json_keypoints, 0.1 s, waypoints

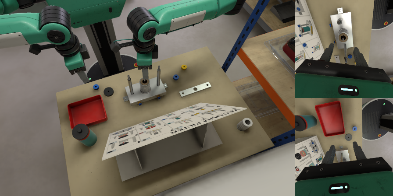R 454 -103 215, 0 0 -100, -100 -1 0, 52. L 492 115 178, 0 0 -100, -95 32 0, 58. Base. Camera 888 -3 745, -44 13 -89, 34 94 -3
{"right": {"points": [453.6, -103.2, 334.8, 489.4, -103.1, 214.8, 417.8, -103.7, 214.9]}, "left": {"points": [491.9, 114.6, 297.9, 454.8, 127.5, 177.9, 528.7, 102.4, 177.8]}, "base": [0.0, 0.0, 0.000]}

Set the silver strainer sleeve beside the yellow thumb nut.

{"right": {"points": [453.9, -101.6, 334.9, 489.8, -102.8, 214.9, 418.1, -102.4, 214.8]}, "left": {"points": [494.1, 105.1, 273.9, 458.3, 118.3, 153.7, 531.2, 92.5, 154.1]}, "base": [0.3, 0.0, 0.000]}
